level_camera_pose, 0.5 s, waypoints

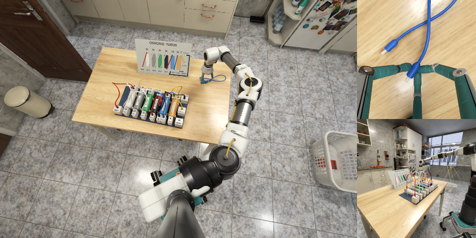R 193 1066 713, 0 100 1, 26 1 -97, 8, tips 0 -17 199, 6 6 197, -4 5 196. Base. Camera 1121, 0 93 36, 100 0 0
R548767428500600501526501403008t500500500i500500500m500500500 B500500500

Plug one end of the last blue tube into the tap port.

R545755398502600503562501422000t500520493i495484496m498487499
